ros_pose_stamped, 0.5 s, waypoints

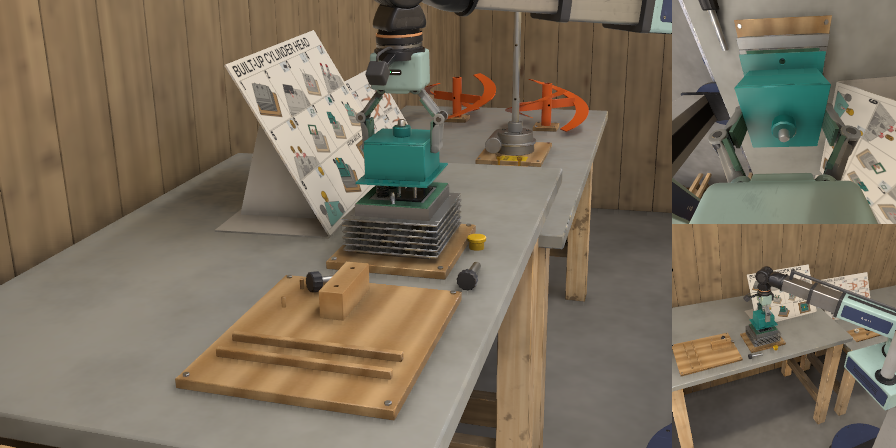R 565 448 142, -1 0 -100, 100 1 -1, 85. Base. Camera 209 1633 446, 34 -88 -32, -94 -35 -4
pose: {position: {x: 0.5653, y: 0.4484, z: 0.1418}, orientation: {x: -0.702, y: -0.712, z: 0.004, w: 0.002}}
gripper: {position: 0.0855}
base: {forward: 0.0000, left: 0.0000, turn_left: 0.000}

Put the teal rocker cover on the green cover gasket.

pose: {position: {x: 0.5655, y: 0.4485, z: 0.1167}, orientation: {x: -0.702, y: -0.712, z: 0.003, w: 0.002}}
gripper: {position: 0.0756}
base: {forward: 0.0000, left: -0.0002, turn_left: 0.000}
